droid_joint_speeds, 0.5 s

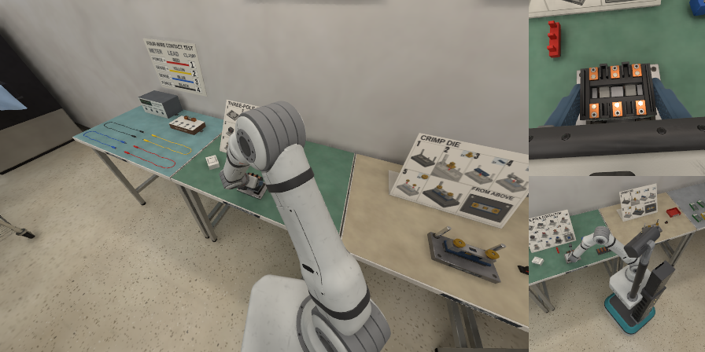R joints -44 38 111 99 -37 131, 564 303 59, 66 -20 -73, -29 -96 0, 80. Torso joints 505. Base. Head 9 46. Camera 2 161 687, 69 10 -72, 15 -99 0

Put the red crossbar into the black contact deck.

[0.00, -0.02, 0.00, 0.02, 0.00, -0.03, 0.17, 0.000, 0.000, 0.000, 0.000, 0.00, 0.00]
